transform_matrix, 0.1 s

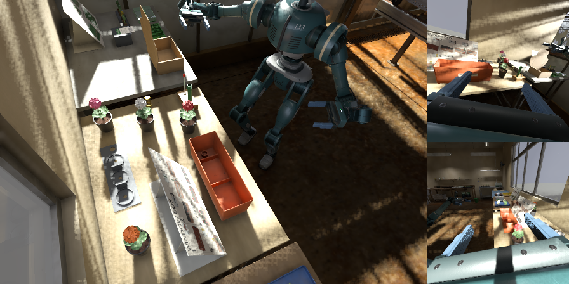R 449 -314 401, 46 88 -7, 87 -44 20, 110. L 425 367 278, 64 -76 -7, -77 -64 2, 110. Base. Camera 1287 519 1045, -47 -38 -80, -67 74 5
right matrix: -0.151 0.875 0.460 0.449 0.155 -0.439 0.885 -0.314 0.976 0.205 -0.069 0.401; gripper: 0.110
left matrix: 0.063 -0.765 0.641 0.425 -0.039 -0.644 -0.764 0.367 0.997 0.023 -0.070 0.278; gripper: 0.110
base: 0.000 0.000 0.000

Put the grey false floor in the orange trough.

right matrix: -0.150 0.875 0.460 0.450 0.155 -0.438 0.885 -0.314 0.976 0.204 -0.070 0.401
left matrix: 0.064 -0.765 0.640 0.426 -0.038 -0.643 -0.765 0.367 0.997 0.025 -0.070 0.278
base: 0.035 0.010 0.035
